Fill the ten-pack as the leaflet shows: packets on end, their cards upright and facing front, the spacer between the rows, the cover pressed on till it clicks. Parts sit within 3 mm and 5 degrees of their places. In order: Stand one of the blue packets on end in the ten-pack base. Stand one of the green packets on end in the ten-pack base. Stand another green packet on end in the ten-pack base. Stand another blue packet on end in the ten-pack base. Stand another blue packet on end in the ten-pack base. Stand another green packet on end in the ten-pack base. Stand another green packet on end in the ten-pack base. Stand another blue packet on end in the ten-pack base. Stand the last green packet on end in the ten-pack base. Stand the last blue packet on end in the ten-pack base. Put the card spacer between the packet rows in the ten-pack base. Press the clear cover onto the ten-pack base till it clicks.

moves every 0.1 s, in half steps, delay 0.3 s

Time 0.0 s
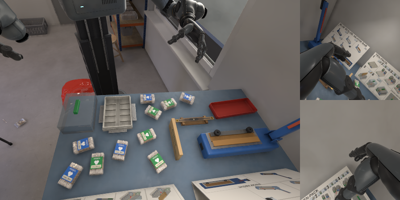C552 R420557313576528441442486419096t517487622i529606624m506607625r482607621e325570407 L538579376448536423416495555096t517513622i529394624m506393625r482393621e534592509

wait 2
Lr501511502
Lr504542495
Lr505563468
Lr503550450
Lr501522458
hold
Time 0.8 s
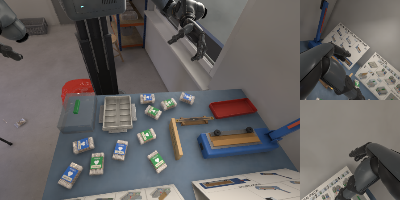C552 R420557313576528441442486420096t517487622i529606624m506607625r482607621e325570407 L538579376447536423416495555096t517513622i529394624m506393625r485424620e534592509

Lr500501493
Lr500500495
Lr500499496
Rr501490501
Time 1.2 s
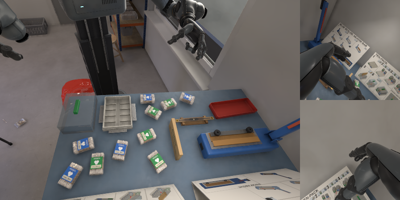C552 R420557313576528441442486420096t517487622i529606624m506607625r482607621e325570407 L538579376448536423416495555096t517513622i529394624m506393625r487461571e534592509

Rr504458495
Rr505437468
Rr503450449
Rr501478455
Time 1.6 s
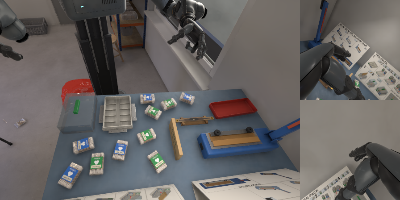C552 R420557313576528441442486419096t517487622i529606624m506607625r484590622e325570407 L538579376448536423416495555096t517513622i529394624m506393625r487460567e534592509

hold
Rr500500492
Lt500499500
R502508499501496502500t500506502i499494501m500494500 L499500503499500503500t500494502i499506501m500506500
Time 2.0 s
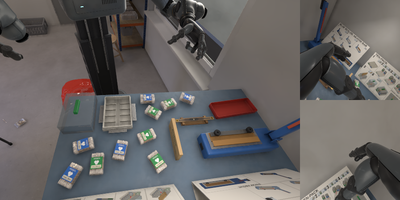C552 R420557313576528441442486420096t517487622i529606624m506607625r487540569e325570407 L538579376448536423416495555096t517513622i529394624m506393625r487460567e534592509

R503518498500492504500t500511502i499489501m500488500 L500502504498498508500t500489502i499511501m500512500
R504538495502486508500t500512501i499489500m500488500 L500504507493498516500t500486501i499511500m500512500
R507560493505476511500t500512500i499488500m500488500e494488513 L498506513490496525500t500489500i499512500m500512500
R511576491504470514500t500510500i499488500m500488500e494486509 L498508515490494530500t500491499i499505500m500510500
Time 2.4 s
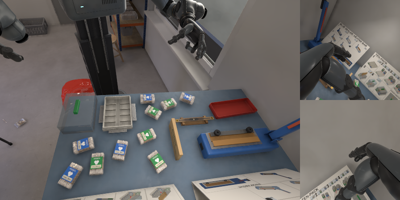C552 R420558312577529443444486418096t517490623i529601625m506603625r487540567e325570408 L538579376447535423416494555095t517510623i529399625m506397625r487460567e534592510

R513588490505468516500t500511500i499494500m500489500 L497508518489494532500t500496500i499506500m500505500
R514596489506468517500t500506500i500495500m500495500 L499508517488496533500t500497500i500502500m500501500
R514602489506466517500t500504500i500497500m500497500 L501510516489496535500t500493500i500504500m500502500r500500499
R514602489506466517500t500502500m500498500 L499510514489494535500t499500500i500501500m500501500r500500499
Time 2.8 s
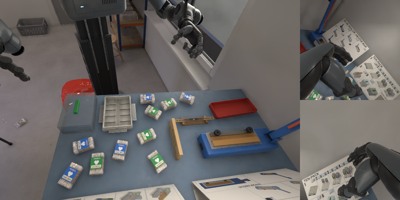C552 R422572311583537458461484409065t517505624i527586625m506587625r487540567e324568410 L538580379445519419417481552066t517495623i527411625m506412625r487460567e529595512

R514606489506468517500t500510499i500495500m500494499r500501498 L498508515488494533500t500496500i500503500m500503500
R513608487505470516500t500501500i500499500m500499500r500501500 L498508515488494533500t500502500i500499500m500501500r500500501
R512608488505470516500m500501500r500500501 L498508515490496534500i500499500
R513606490505470516500i500502500 L498506515490496534500i500499500
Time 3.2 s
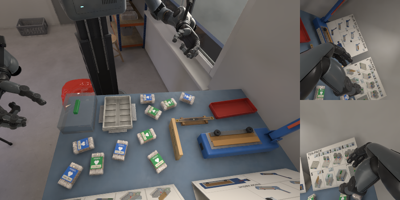C552 R426598309584551484491485402052t517513624i527581625m506581624r487540566e326569404 L537581383447494416423463551060t517491624i527415625m506414625r487460566e518600517

R515608491505472516500 L499506514490496534500
R514602492504476514500 L501506513490496534500
R511596491504476514500e538526455 L501506513490494534500e455516499
R507576493504482510500e535524465 L500504512492496526500
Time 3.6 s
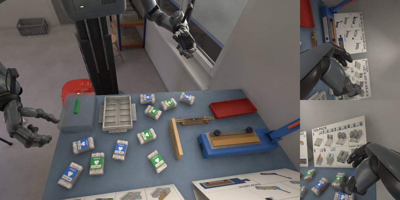C552 R429620308580559502512488401053t517512624i527582625m506582624r487540567e330571396 L537582386453477415431449552061t517492624i527414625m506414625r487460567e511603518

R505554497502488508500e525514475 L500502507494498518500
R503528498 L500502504
R503510501499498503500 L500500504499500503500
hold
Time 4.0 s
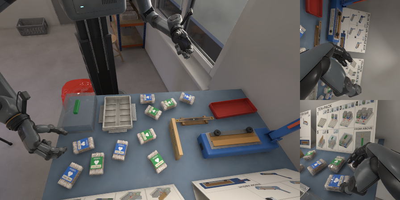C552 R431640307573566517529493405054t517512624i527582625m506582624r487540567e339578386 L538582389463462415443438553061t517492624i527414625m506414625r487460567e501606519

L500500500
hold
hold
R506506499502500499500
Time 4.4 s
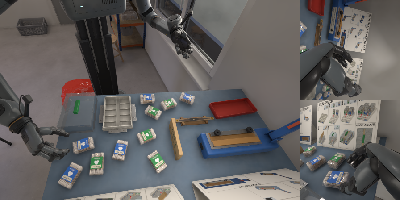C552 R431641307572567518530493405054t517512624i527582625m506582624r487540567e340578385 L538582389463461416444437553061t517492624i527414625m506414625r487460567e501606519

R514514501
R518526503
R518534503499500498500
R515534502
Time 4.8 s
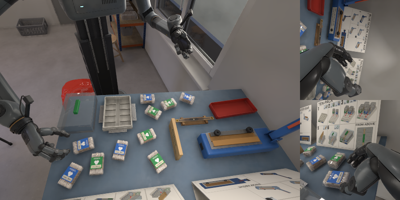C552 R433643307573566518530493405054t517512624i527582625m506582624r487540567e341579384 L538582389463461416444437553061t517492624i527414625m506414625r487460567e501606519

R514532503
R509524504
R507516503
hold
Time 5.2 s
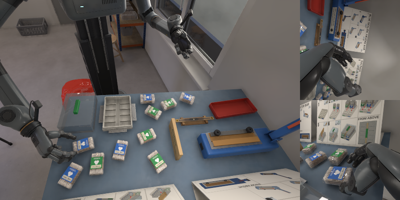C552 R436650307573566518530493405054t517512624i527582625m506582624r487540567e344584385 L538582389463461415444437553061t517492624i527414625m506414625r487460567e501606519

hold
Rt500503500i500497500m500497500
Rt500505500i500495500m500495500
R500500500t500505500m500495500
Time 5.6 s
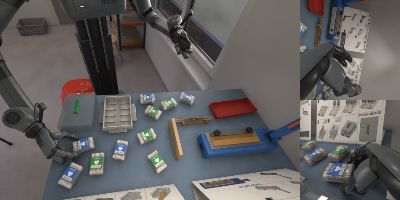C552 R437652307573566518530492405054t517512624i527582625m506582624r487540567e346587385 L538582389463461415444437553061t517492624i527414625m506414625r487460567e501606519

Rt500504500i500495500m500495500
Rt500500499i500499500m500499500
Rt500507499i500498500m500498499r500500499
Rt501513498i500495499m500495498r500500497
Rt501517498i499493499m500493498
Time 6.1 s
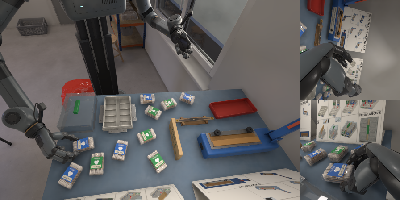C552 R437652307573566518530492405046t517515624i526577625m506577625r487540567e346587385 L538582389463461416444437553061t517492624i527414625m506414625r487460567e501606519

Rt501515498r500500497 L500500500499500503500
R497492499t501516498i499492499m500492499r500500497 L501500502499498506500
R493482497r500500497 L500502504497498511500
R489468497r500500497 L500504507494498520500
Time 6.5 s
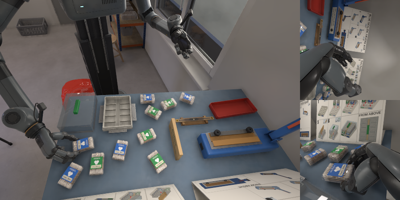C552 R437653307573566518530492405044t517517623i526577625m506577624r487540564e346587385 L538582389463461416444437554061t517492624i527414625m506414625r487460567e501606519

R487456498498498501500r500500497 L501506509492496529500
R492448502491494505500 L504506510492496533500
R498448508486492508500r500501498 L505506509491496536500
R509450515481486512500 L507508507491494536500
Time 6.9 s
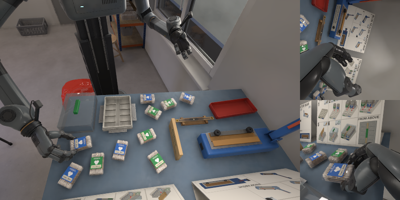C552 R435646307573566518530492405044t517517624i526577625m506577625r487540560e343582385 L538583390472453417453431555061t517492624i527414625m506414625r487460567e496607519

R518452517476482515500 L507510507491494536500
R523456519473480514500r500501499 L507508507491496536500
R524460520473480514500 L506508506491496536500
R523462521474480516500 L505508504490494534500
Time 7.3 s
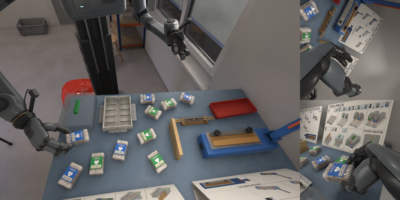C552 R436636309566573515539484409044t517517624i526577625m506577625r487541558e339576384 L540584392487443419468425558061t517492624i527414625m506414625r487460567e492607518

R524466523473480517500 L508508505491494536500
R524468523472480515500 L508510505491496536500
R524472523473480514500 L508510502491496536500
R523478521474480516500 L508510502491496536500
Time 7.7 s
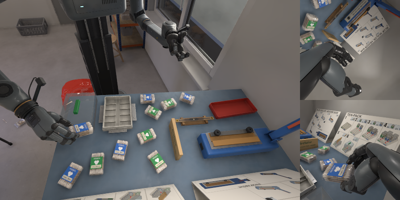C552 R441628314555583508554471421044t517517624i526577625m506576625r487542557e337568381 L542585393507437423487423562061t517492624i527414625m506414625r487460567e486608518

R524482520474480516500 L508510502491496536500
R523486521474482516500 L507510500490494534500
R524490523473482517500 L507510500490494534500
R525490525472480515500 L508510502491496536500
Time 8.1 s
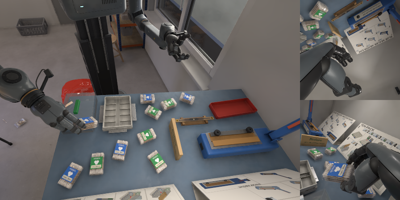C552 R445623318544590497569464437044t517517624i526577625m506576625r487542557e337560378 L545588394527437428506426567061t517492624i527414625m506414625r487460567e483608517

R525488525473480514500 L510510501493496535500
R524490523474480516500 L509510499493496535500
R524490523473480517500 L509510499491496536500
R522494524473480517500e526454470 L509510499491496536500e506502501
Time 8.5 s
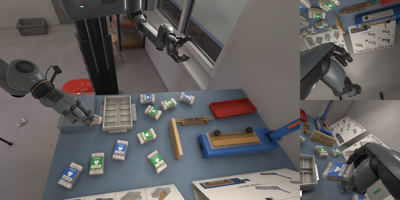C552 R450621323535592483581461456044t517517624i526577625m506576625r487542557e339553373 L547590394547442433522434572061t517492624i527414625m506414625r487460567e482608517

R521500522473480517500e526464474 L507510500491496536500e516498507
R521504522473480517500e524480478 L510510501491496536500e522494510
R522508524474482516500 L510510501491496536500
R522512524474482516500 L507510500491494536500
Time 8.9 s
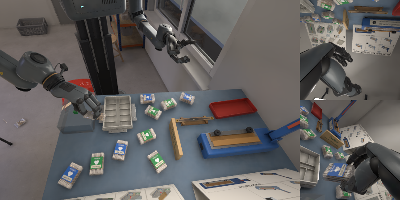C552 R455619328527591468591465477044t517517624i526577625m506576625r487542557e344544367 L550593395563453438536447577061t517492624i527414625m506414625r487460567e484608518

R522518524473480517500 L507510500493494535500
R522520524473480517500 L508510498493496535500
R522522524473482517500 L508510498494496536500
R521522522476482515500 L509508499495496534500
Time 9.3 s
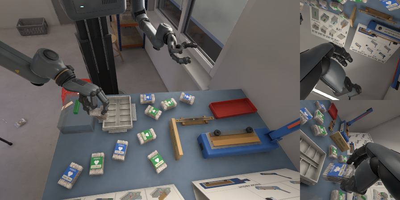C552 R460621332522586453597474497044t517517624i526577625m506576625r487542557e349542363 L552596395577469444545464581061t517492624i527414625m506414625r487460567e488607519

R517520520480484513500 L507508500494496532500
R511514514483488510500 L504506500496498524500
R506510510490492506500 L503504501498498515500
R505504504495496503500
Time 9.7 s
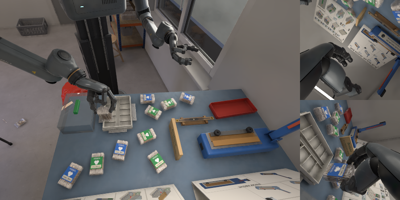C552 R465626337520577439598488517044t517517624i526577625m506576625r487542557e356545357 L555599395585490448550482585061t517492624i527414625m506414625r487460567e496605521

R501502502498500501500 L500500500
L500500500500500500500
L500500500
R500500500
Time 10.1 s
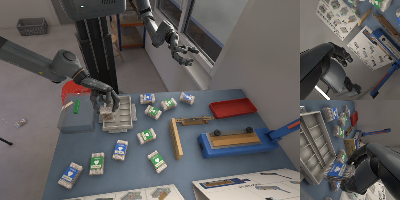C552 R466628338520574435597492521044t517517624i526577625m506576625r487542557e358546356 L555600395586496449550487585061t517492624i527414625m506414625r487460567e498605522

R501506497
R504514495
R504518495499498503500
R504518495
R502522496
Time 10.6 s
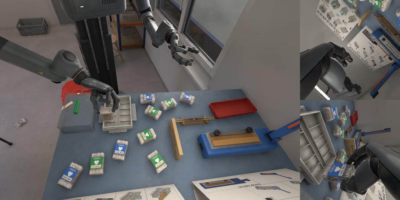C552 R466629338519574436598492520044t517517624i526577625m506576625r487542557e359547356 L555600395586496449550487585061t517492624i527414625m506414625r487460567e498605522

R500524500
R497524499
R496520493e506510499
R497518495
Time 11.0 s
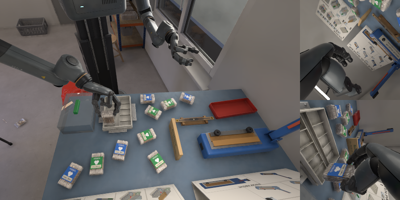C552 R467634337519574436598493521044t517517624i526577625m506576625r487542557e360550355 L555600395586496449550487585061t517492624i527414625m506414625r487460567e498605522

R500516500
R501516502
R500512500
hold
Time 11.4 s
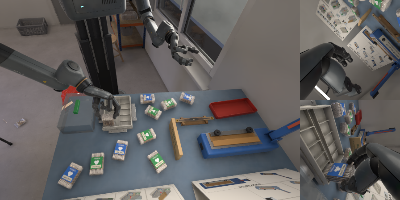C552 R466638336519574435597493521044t517517624i526577625m506577625r487542557e361552355 L555600395586496449550487585061t517492624i527414625m506414625r487460567e498605522

hold
R501500502
hold
Rt503516497m500492498r500501499
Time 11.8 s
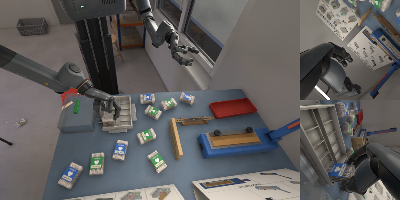C552 R466640336519574435598493521044t517517624i526577625m506577625r487542557e362554355 L555600395586496449550487585061t517492624i527414625m506414625r487460567e498605522

hold
Rt501508499i500496500m500496499
Rt499500500i500499500m500500501r500499501
Rt499499500i500501500m500501500
Rt500499500i500502500m500502500
Rt500498500i500502500m500502500
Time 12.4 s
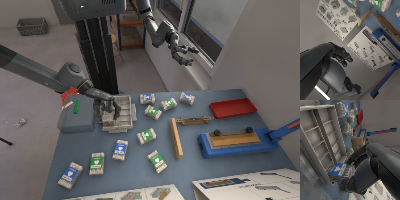C552 R466640337519574435597493521044t517516624i526577625m506577625r486543556e362554355 L555600395586496449550487585061t517492624i527414625m506414625r487460567e498605522

Rt500498500i500503500m500503500
Rt500497500
Rt500498500i500501500r500499504
R500496500t500499500r500499505 L500500500499500503500
R499492503r500499506 L502502499498500508500
R499484506r500499505 L504504500496498517500
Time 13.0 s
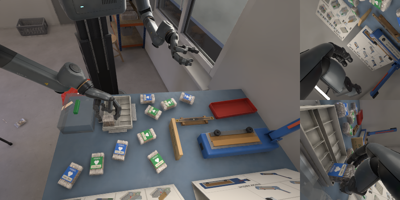C552 R466640336519574436597493521052t517513624i527581625m506581625r487542557e362554355 L555600395586496449550487585061t517492624i527414625m506414625r487460567e498605522

R498472508r500500504 L507506500495496526500
R500462507502502499500 L507508500497496533500
R504456507503504498500r500500501 L507508500496494535500
R510458501509508495500t500497500i500504500m500504500 L508508498496494535500
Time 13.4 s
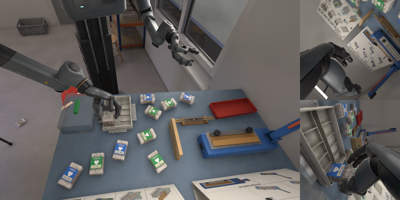C552 R466638337519574436597493521053t517512624i527581625m506581625r487540565e360552355 L556601395586503450550493586061t517492624i527414625m506414625r487460567e500604522

R517464494515514493500 L508508498497494537500
R525474487520520490500e515488491 L508508498497494537500
R529482482522524489500 L508508498497494537500
R530490479523524488500 L508508498497494537500
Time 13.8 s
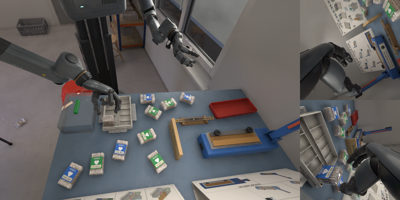C552 R467629338519576437598491518054t517511624i527582625m506582625r487540566e359548356 L557603395585522452547507588061t517492624i527414625m506414625r487460567e505603522

R528494481525524487500 L508506498499494536500
R526494482525524487500 L508506498499492536500
R526498482525524487500 L508506498499492536500
R526502482525524487500 L507506496499494536500
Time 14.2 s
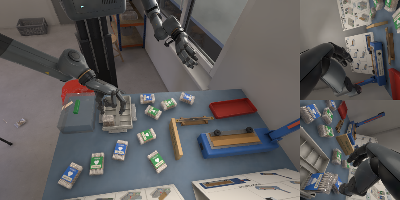C552 R473626335515584448598482499059t516509624i527585625m506585625r487540566e363547354 L559606394578544456539522590061t517492624i527414625m506414625r487460567e511601521

R526504482525524487500 L507506496500492535500
R526506482527524486500 L510506496501492537500
R523506481527524486500 L509508495501492537500
R523506484525522487500 L509508495501492537500
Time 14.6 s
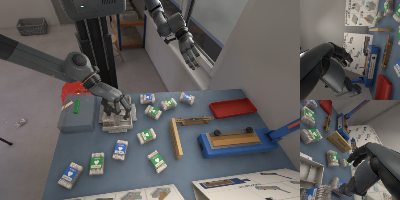C552 R479625331515592463594475476059t516509624i527585625m506585625r487540566e367550352 L560608394565564459526532591061t517492624i527414625m506414625r487460567e517599519

R523506484525522487500e518514496 L509508495501492537500
R523508484527522486500e518512496 L509506492501492537500
R522510482527522486500 L511506491503490536500
R522512482525522487500 L510508489503490536500
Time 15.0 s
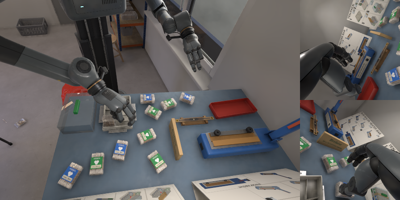C552 R485627327520596481584473452059t516509624i527585625m506585625r487540566e372554351 L562610393544582464508536593061t517492624i527414625m506414625r487460567e523597516

R522514482526522489500 L510508489503492536500
R520516483528522488500 L511508491505492535500
R521518485527522486500 L511508491505490535500
R519520486528522488500 L511508491503490536500
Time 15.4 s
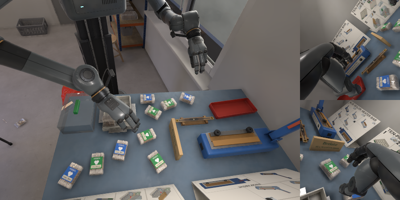C552 R490630324528596497571477434059t516509624i527585625m506585625r487540566e376558350 L563613390522592468492534594061t517492624i527414625m506414625r487460567e528597511

R518520484528522488500 L510508489503492536500
R518520484526520489500 L508506490505492535500
R518520487524518490500 L509506492506490536500
R514516489518516491500 L509508492506490536500
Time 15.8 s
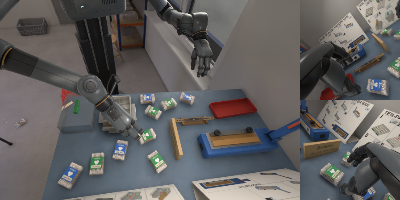C552 R495633321536593511559486420059t516509624i527585625m506585625r487540566e379562351 L565614389502596472478528594061t517492624i527414625m506414625r487460567e531596507

R509512492513512494500 L509508492505492535500
R505506497507506496500 L509506492505492535500
L509506492507490534500
L506506494504492526500
